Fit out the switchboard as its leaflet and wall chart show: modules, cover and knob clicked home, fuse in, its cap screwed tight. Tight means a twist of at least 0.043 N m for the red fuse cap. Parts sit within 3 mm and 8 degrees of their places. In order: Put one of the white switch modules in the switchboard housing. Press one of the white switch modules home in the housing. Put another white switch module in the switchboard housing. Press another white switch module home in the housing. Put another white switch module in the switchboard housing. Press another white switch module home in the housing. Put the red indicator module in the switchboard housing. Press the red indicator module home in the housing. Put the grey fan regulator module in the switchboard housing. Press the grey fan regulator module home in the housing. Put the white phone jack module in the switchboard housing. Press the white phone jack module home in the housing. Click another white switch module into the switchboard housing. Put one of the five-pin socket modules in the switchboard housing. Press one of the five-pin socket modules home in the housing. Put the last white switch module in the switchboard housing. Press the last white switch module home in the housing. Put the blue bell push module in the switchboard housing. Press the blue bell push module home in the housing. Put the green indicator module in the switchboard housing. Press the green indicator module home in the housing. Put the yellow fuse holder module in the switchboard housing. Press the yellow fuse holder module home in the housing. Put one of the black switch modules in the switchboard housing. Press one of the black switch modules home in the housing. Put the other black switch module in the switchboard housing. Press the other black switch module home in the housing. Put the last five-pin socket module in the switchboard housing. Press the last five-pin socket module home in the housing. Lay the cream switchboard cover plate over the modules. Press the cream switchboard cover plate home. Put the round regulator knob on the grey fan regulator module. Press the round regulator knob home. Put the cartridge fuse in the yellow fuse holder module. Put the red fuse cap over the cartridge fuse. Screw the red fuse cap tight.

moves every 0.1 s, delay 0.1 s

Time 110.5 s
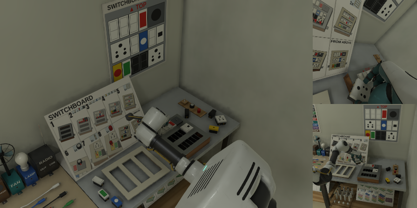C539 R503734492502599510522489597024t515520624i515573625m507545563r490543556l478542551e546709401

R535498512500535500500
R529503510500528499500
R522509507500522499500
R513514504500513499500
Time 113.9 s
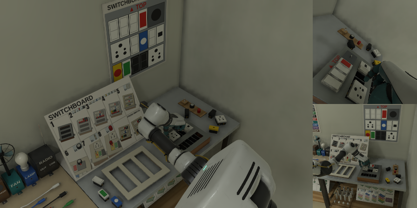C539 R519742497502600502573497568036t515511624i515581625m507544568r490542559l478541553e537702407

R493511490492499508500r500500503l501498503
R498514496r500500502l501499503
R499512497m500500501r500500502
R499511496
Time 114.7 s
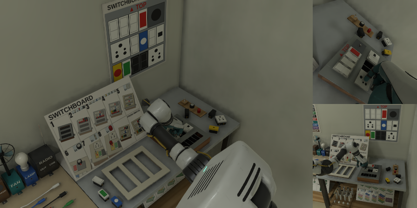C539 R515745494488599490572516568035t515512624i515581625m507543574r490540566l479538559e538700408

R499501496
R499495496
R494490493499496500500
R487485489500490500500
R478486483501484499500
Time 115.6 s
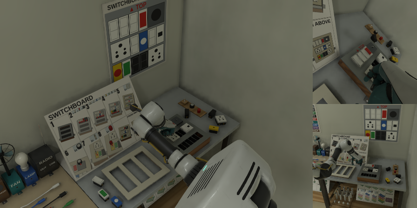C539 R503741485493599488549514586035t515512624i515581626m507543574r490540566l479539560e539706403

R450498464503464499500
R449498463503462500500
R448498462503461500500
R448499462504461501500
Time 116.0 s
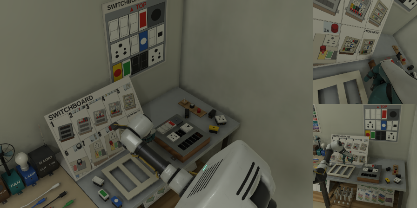C539 R484741472501599490503510599035t515512624i515581626m507543574r490540566l479539560e534713394

R447499462504461502500
R450499464503463502500
R452498465502465502500
R457498469502468502500
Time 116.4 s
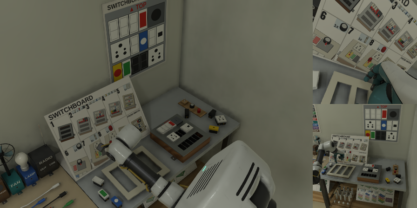C539 R463741458503600496452505587035t515512624i515581626m507543574r490540566l479539560e527717385

R462498472502471503500
R469503476501475502500
R475511481501480502500
R483517487501487501500
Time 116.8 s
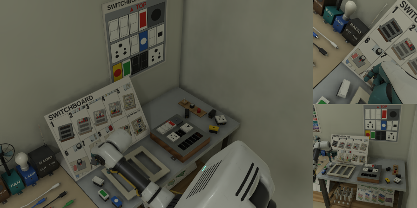C539 R447742447502600500421502561035t515512624i515581626m507543574r490540566l479539560e520717380

R492518493500494501500
R498514496500498501500
hold
hold
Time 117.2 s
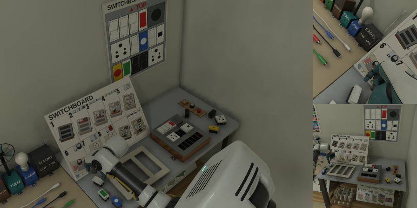C539 R442749444501600500414501551035t515512624i515581626m507543574r490540566l479539560e519718378

R500498499
hold
R500499499
R501501499
R502504498
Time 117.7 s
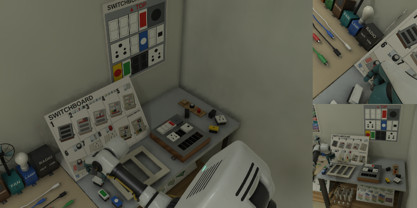C539 R442750444500600500414500551035t515512624i515581626m507543574r490540566l479539560e519718378

R502508498
R501511498
R501510499
R500508499t500505500i500495500
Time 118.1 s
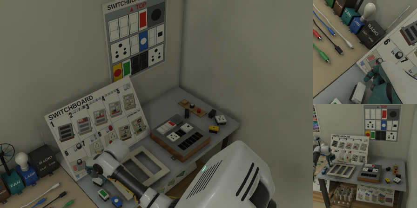C539 R443754444500600500414500551035t515512624i515581626m507543574r490540566l479539560e520719377

R500504499
Rt500505500i500495500
R501499499t500504500i500494500
Rt500504500
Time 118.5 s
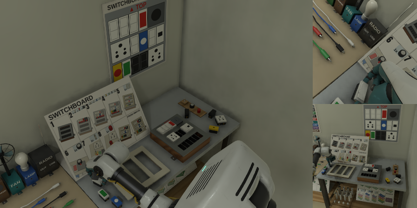C539 R443756444500600500414500551027t515517624i515576626m507543574r490540566l479539560e520719377

Rt500507499i501491498l500500499
Rt502525494i503475493m500500498r500500498l500500498
Rt504540486i506462484m500500497r500500497l501500497
Ri506462485m500500497r500500497
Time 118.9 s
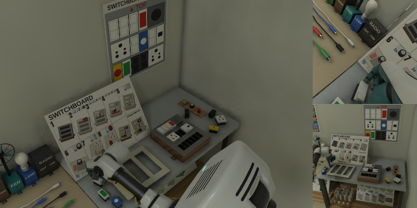C539 R443756444500600500414500551024t515519624i514573625m507543572r490540564l479539558e520719377

Rm500500497r500500497l501501497
R500492498t502534489i506467488m500500497r500500497
R500482498t501528492i505472491m500500497r500500497l500500498
R502468501t501522495i502477494m500500497r500500497l500500498
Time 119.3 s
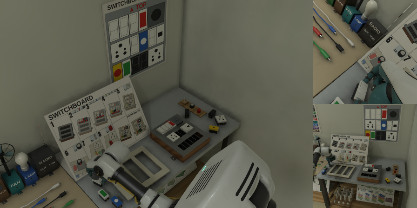C539 R443754444500600500414500551023t514520624i519573626m507544568r490540560l479540555e520719377

R508456505500501500500t503519496i499479495m500500497l500500498
R516457511500502500500t504518497i501482496m500500497r500501497l500501498
R524468516500503500500t502515497i501484497m500500497l500501498
R532481522499503500500t502515497i501486497m500501498
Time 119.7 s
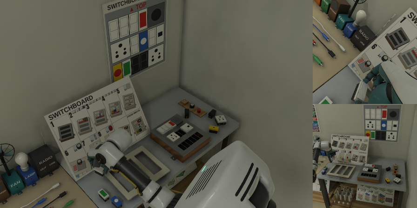C539 R447740447500600501415500553025t515518625i515573625m507544565r490541558l479541553e521717381

R538491527499503500500t501516497i501484497r499501499l500501499
R544496532500504500500t501518496i502482496m500501499
R548498534500505500500t501521496i503479495r499501499
R552498537500505500500t501520496i503480495r500501499
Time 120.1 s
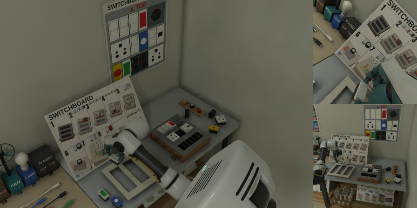C539 R462737458500600500418500557025t516519624i514573626m507545563r490542556l478542551e534715391

R555498539500505500500
R556497540500505500500t501519496
R557497540500505500500
R557497541500506500500
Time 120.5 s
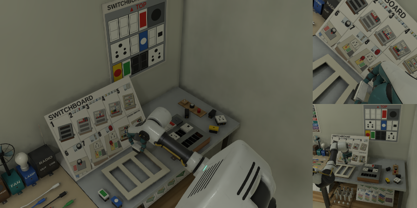C539 R487737476500600500422500563025t516519624i514573625m507545563r490543556l478542551e561704405

R556498541500506500500
R553498539501505500500
R550497536501505500500
R546497533501505500500
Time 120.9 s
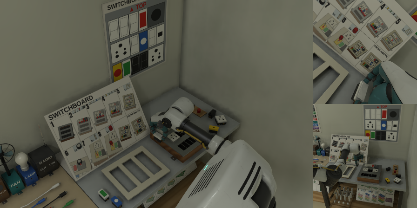C539 R506737491500600500427500568025t516519624i514573625m507545563r490543556l478542551e572695410

R542498529500504500500
R537499525500503500500
R530501521500503500500
R521505514
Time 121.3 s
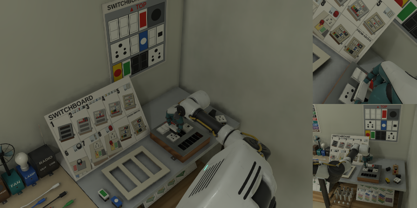C539 R523737502500600500430500572025t516519624i514573625m507545563r490543556l478542551e576687413

R512509507501501499500t500519496r500501500
R505508502
R501504499
hold
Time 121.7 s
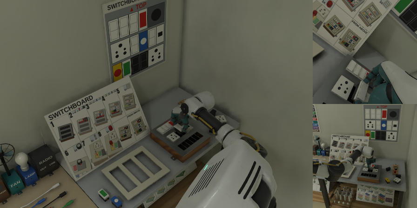C539 R527741506500600500431500573025t515519624i514573625m507545563r490543556l478542551e573687414

hold
hold
R500499498500501501500
R500501498499501502500
R500502498498501502500
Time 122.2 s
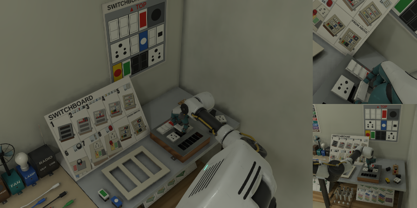C539 R527741506500600500432500573025t515519624i514573625m507545563r490543556l478542551e573687414

R499503498
R499504498
R499504497
R499503497
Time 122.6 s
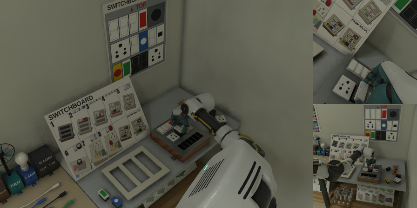C539 R527743506498600498432500574025t515519624i514573625m507545563r490543556l478542551e572688414

R499503497
R500503497
R500504498
R500505498
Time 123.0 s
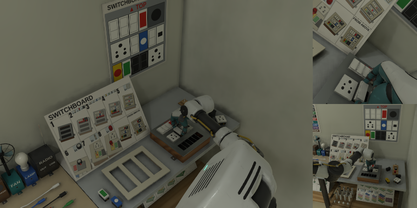C539 R527745505498600498432500574025t515519624i514573625m507545563r490543556l478542551e571689413

R500504498
R500505497
R500505497t500521495i503480495
hold
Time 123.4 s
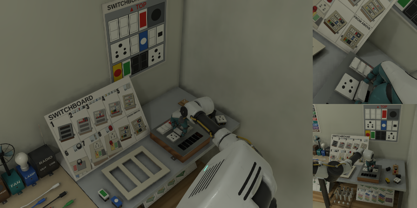C539 R527747505498600499432500574025t515519624i514573625m507545563r490543556l478542551e570690413

hold
Rt502522495i503478494
Rt503523495
Rt502515497i502485497
R500498498t500504500i500497500
R500497498t500498500i500502500
R500496498t500496500i500503500
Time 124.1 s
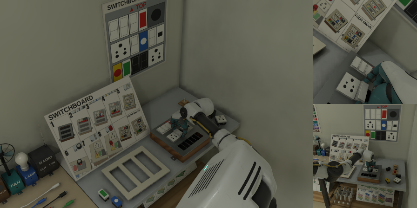C539 R527748505498600498432500574027t513518624i515574626m507545563r490543556l478542551e570690413

R500493499t500494500i500507500m500500501r500499501l500500501
R500486499t501494500i500507500m500499505r500498503l501498503
R503481496t501497500i500504500m500499506r500499503l500499503
R511485489501500499500t501500500m500500506r500499506l500498505
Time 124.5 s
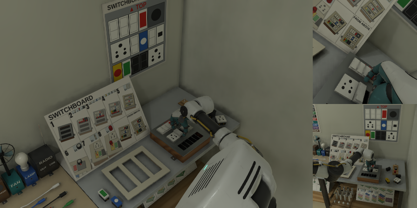C539 R527744505498600498432500574036t514511624i515582626m507544567r490542559l478540554e572688413

R518492482502500499500t501501500m500500506l500499503
R518499479m500500505l500500503
R511506484r500500502l501500502
R504511492r500500502
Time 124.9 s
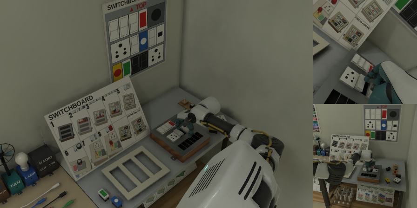C539 R533743500500600500432499574035t515512624i515581626m507544573r490541563l478540557e585681412

R500512497r500500502
R501513497499500499500l500500501
Rr500499501
Ri501498500
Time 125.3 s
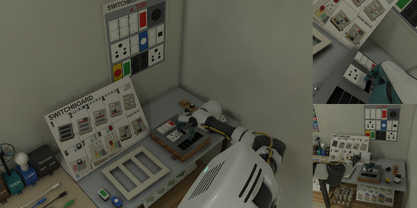C539 R533746499498600502432498574035t515512624i514581625m507544574r490541565l479539559e587681411

hold
R501507497498500498500i501499500
hold
R500502497
R500494496i501499501
R495487492
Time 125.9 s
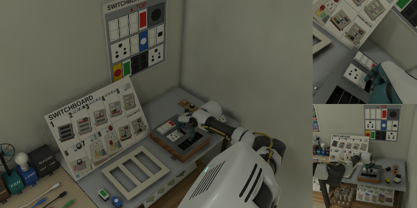C539 R533746499499600501432499574035t515512624i515582625m507544574r490540566l479540559e587681411

R488482485
R481484476i500501500
R476491468
R470496462500499500500
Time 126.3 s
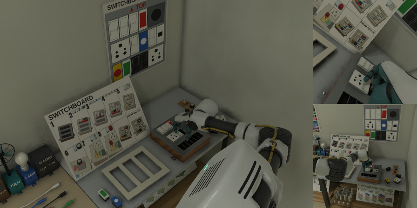C539 R528741493500600500432500574035t515512624i515581626m507544574r490540566l479540559e591673412

R466498459
R462499455
R459499451
R457498449
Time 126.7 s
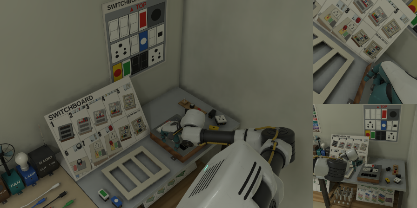C539 R514741476500600500432500573035t515512624i515582626m507544574r490540566l479540559e593672411

R455498447500499500500
R453499446
R452499446
R454499448499499500500
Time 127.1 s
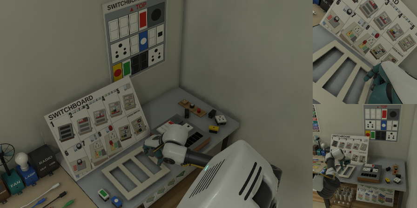C539 R496741456500600501431499573035t515512624i515582626m507544574r490540566l479540559e585699400

R455499448
R458499451
R460499453
R464499458500499500500
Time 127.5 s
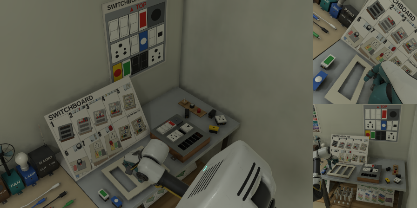C539 R476741434500600500431500572035t515512624i515582626m507544574r490540566l479540559e553726375

R468500462
R474504469
R479511475
R486517483
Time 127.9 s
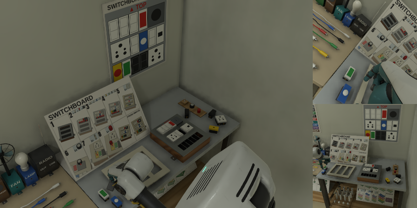C539 R465743422500600500430500572035t515512624i515582626m507544574r490540566l479540559e535730357

R493520490
R498515496
R500507498
hold
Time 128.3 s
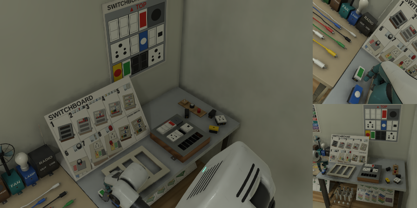C539 R463749419500600500430500571035t515512624i515582626m507544574r490540566l479540559e535730353

R499499499
hold
R500499499
R502501498
R503505498500499499500
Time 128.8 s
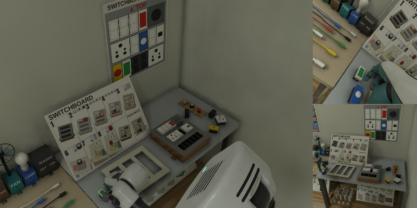C539 R463750419499600500430500571035t515512624i515582626m507544574r490540566l479540559e535730352

R502509498
R501511499
R500510499
R500508499t500507500i499493500
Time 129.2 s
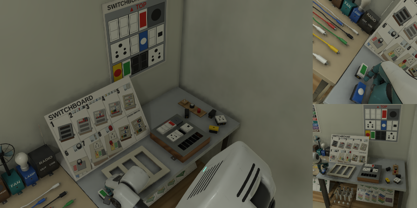C539 R464754419500600500429501571035t515512624i515582626m507544574r490540566l479540559e537731352

R500505499t500506500i500495500
Rt502521496i502479496m500500498r500501498l500500498
R500500499t500504500i500494500m499500501r500500501l500499500
Rt501508499i501490499m499500500r499500500
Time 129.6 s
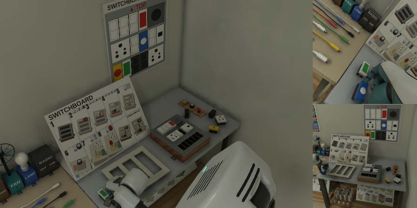C539 R464756419500600500429500571025t515520624i515575625m507544573r490541565l478539558e537731352

Rt502526493i503473492m500500498r500500498l501500499
Rt504542484i506458482l501501497
Rm500500497r500500497
Rt504540485i506461484m500500497r500500497l501500498
Rt503536487i504463486m500500497r500500497l500500498
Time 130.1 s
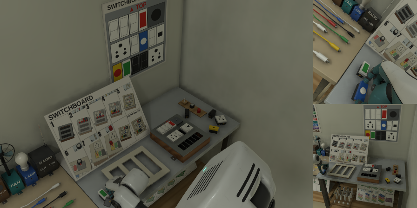C539 R464756419500600500429500571023t515520624i516573625m506544571r490540563l479540556e537731352

Rt503531490i504468489m500500497r500500497l500500498
R499499499t502525493i502474492m500500497r500500497l500501498
Rt503521495i499478494m500500497l500501498
R499500500t503519496i500480495m500500497r500501498l500501498
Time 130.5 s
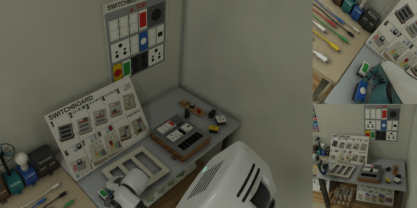C539 R464756419500600500429500571024t514520624i516573625m506544566r490540559l479540553e537731351

Rt503517496i502482496m500500497r500501498l500501498
Rt503516497i502485497m500501498
Rt502518496i502483496r499501499l500501499
Rt502525494i503476494
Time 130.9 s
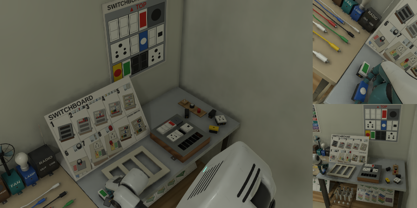C539 R464756419500600500429500571025t516519624i515573625m506545563r490541557l478542551e537731352

R500493499t503530491i504471491r500502499
R500482499t502531491i504470491
R501468502
R504457506t502530492i504471491
R510459513t502527493i505473492
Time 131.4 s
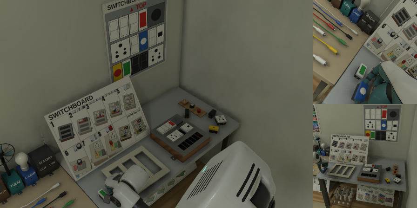C539 R464748420500600500430500571024t516519624i514573625m506545563r490543556l478542551e535730355

R516467521t501524494i504477494
R522480529500501500500t501520495i503480495
R527490536t501519496i501481495
R531497540i501482496
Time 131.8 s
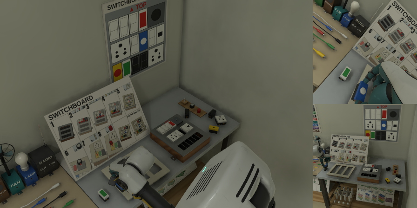C539 R470737428500600500430500571025t515519624i515573625m506545563r490543556l478542551e541728367

R533498544
R535498547i503482496
R537498550
R540498553500501500500t501521495i503480495
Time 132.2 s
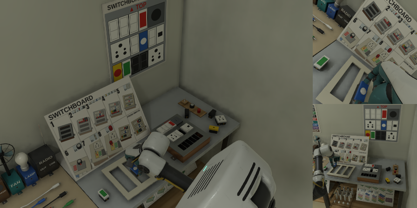C539 R483737445501600500430501571025t515519624i514573625m506545563r490543556l478542551e563718389

R541498554t502523495i503478495
R541497555t502524494i503477494
R540497555501501501500t502525494i503476493
R539497554t502524494
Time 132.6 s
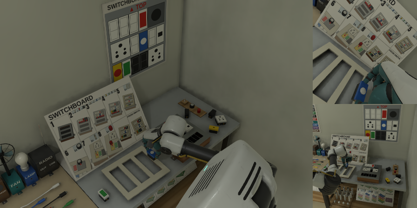C539 R499737467501600499430501572025t515519624i515573626m506545563r490543556l478542551e583695405

R538498553i503477494
R537498550t501523495
R535498547501501500500
R531497542
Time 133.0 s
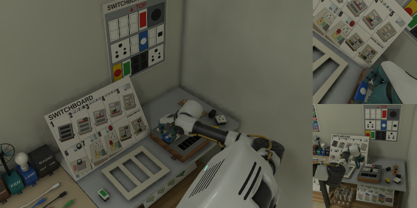C539 R517737491500600500431500572025t515519624i515573625m506545563r490543556l478542551e584683412

R528498537
R524499531t502522495i503479495
R519502525
R513505517t502521495i503480495
